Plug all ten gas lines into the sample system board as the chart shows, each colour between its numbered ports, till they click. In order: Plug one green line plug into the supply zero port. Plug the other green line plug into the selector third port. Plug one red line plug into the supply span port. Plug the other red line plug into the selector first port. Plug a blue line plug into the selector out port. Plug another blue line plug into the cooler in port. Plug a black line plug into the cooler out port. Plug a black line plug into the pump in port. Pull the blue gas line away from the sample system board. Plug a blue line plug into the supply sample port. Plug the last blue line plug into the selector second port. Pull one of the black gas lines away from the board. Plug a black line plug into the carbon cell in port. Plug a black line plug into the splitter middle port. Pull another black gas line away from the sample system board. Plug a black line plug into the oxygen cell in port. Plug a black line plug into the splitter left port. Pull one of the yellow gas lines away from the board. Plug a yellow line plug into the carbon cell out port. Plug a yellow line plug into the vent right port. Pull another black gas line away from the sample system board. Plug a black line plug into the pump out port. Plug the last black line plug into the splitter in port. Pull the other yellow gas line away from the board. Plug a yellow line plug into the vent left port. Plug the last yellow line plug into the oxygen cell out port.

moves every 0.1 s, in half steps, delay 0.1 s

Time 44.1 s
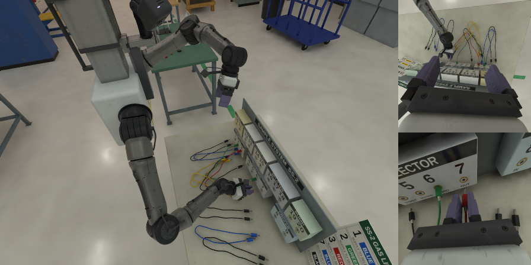C548 R554740356588547511512500401015e455695298 L517633403472592471492528596094e488591488

R472470585500490500500e508520523
R471496590501490502500e505534536
R471512590500490500500
R472520585500490500500
R478522575500490500500
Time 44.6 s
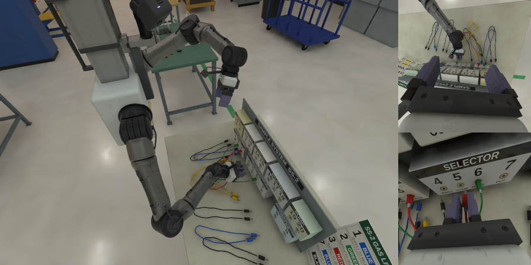C548 R547736379586547519522500402015e457701305 L517633404472592471492528596094e488591488

R488522564500492500500
R504516544
R516512523
R514506508
hold
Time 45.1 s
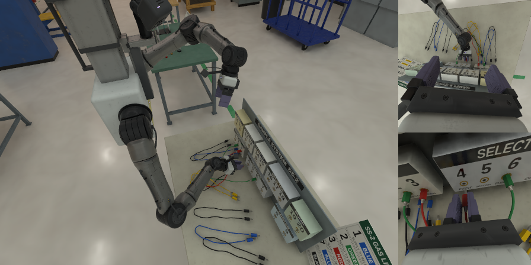C548 R547741391585547523526500403015e459707315 L517633404472592471492528596094e488591488

hold
hold
R502500499
hold
R505500502500496500500
R513502506501490502500
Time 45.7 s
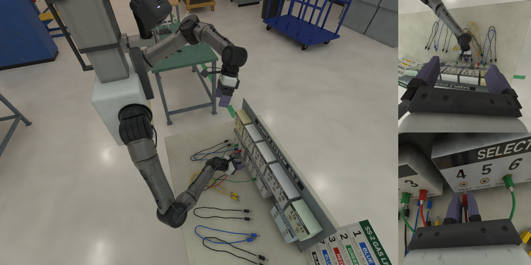C548 R547741391585547523526500403015e460708315 L517633403472592471492528596094e488591488

R517502506501490502500
R516500505500494500500
R515500505
R519500505
R521498504
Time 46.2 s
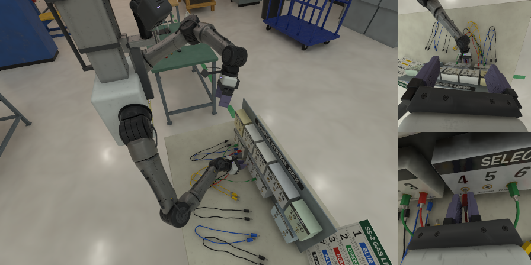C548 R551741392583547528532500405015e464706315 L516633403472592471492528596094e488591488

R525494504
R526492506
R530492508
R530490508
R530490508
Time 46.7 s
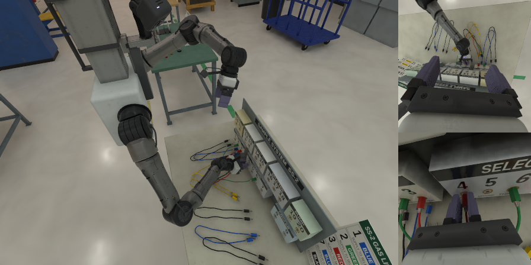C548 R554741393583549528532500405015e467705316 L516633403472591471492528596094e488591488

R522492506
R514496504
R508496502
hold
hold
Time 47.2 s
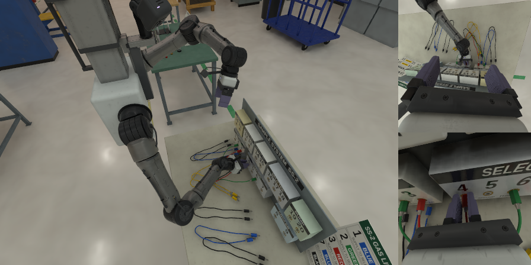C548 R554741393583549528532500405015e468705316 L516633403472592471492528596094e488591488

R505498502501500497510
R502500499501500497507
hold
hold
R500500500
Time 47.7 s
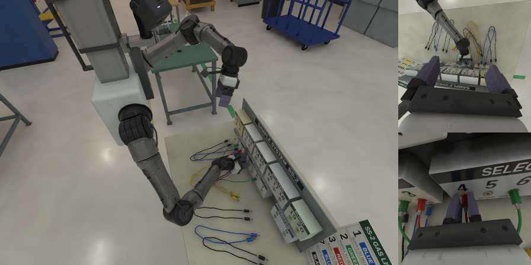C548 R555741393583548528532500405020e467705316 L517633404472592471492528596094e488591488

R497498499
R492488498
R484476493
R480470477e484488472
R479474459500502500503e477480460
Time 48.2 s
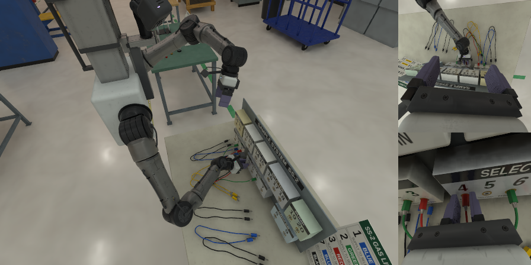C548 R553739392584547528532500405022e466705314 L517633404472592471492528596094e488591488

R481490430500504500500
R486506407500506500500
R488516394500506500500
R487516392500506500500
R487514392500506500500
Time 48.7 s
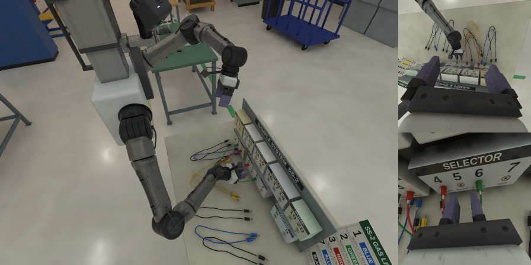C548 R548737373584547525528500404025e458696300 L517633403472592471492528596094e488591488

R487514392500506500500
R487516392499506498500e454466459
R487516392499506498500e452472468
R487516392500508500500e452472472
R489514391500508500500e453476478
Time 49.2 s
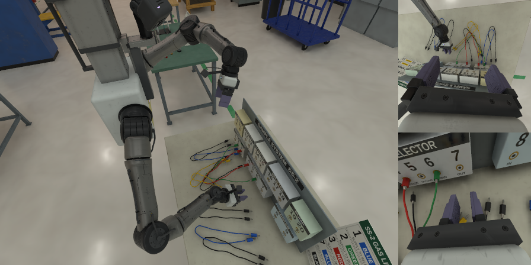C548 R544741344586547520523500403025e447685288 L517633404472592471492528596094e488591488

R489514391500506500500
R485516393500506500500
R487516392500508500500
R488516394500508500500
R491518406
